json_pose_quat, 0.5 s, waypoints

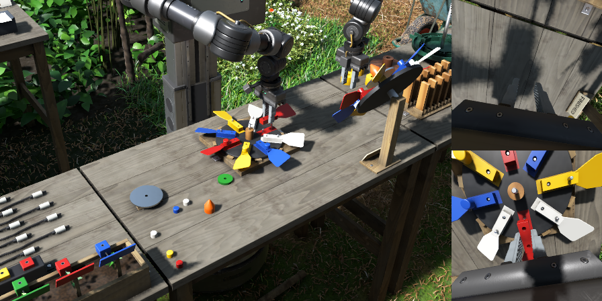R 330 80 86, 0 0 -100, -99 -12 0, 19. L 350 401 145, 0 0 -100, 99 15 0, 32. Base. Camera 1664 -814 1119, -71 38 -59, 48 88 0
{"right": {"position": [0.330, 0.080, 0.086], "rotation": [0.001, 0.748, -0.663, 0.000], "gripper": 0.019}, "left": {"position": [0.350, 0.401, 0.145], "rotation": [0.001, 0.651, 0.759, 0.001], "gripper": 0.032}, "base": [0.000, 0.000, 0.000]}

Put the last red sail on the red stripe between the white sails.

{"right": {"position": [0.330, 0.080, 0.079], "rotation": [0.000, 0.749, -0.663, 0.000], "gripper": 0.000}}
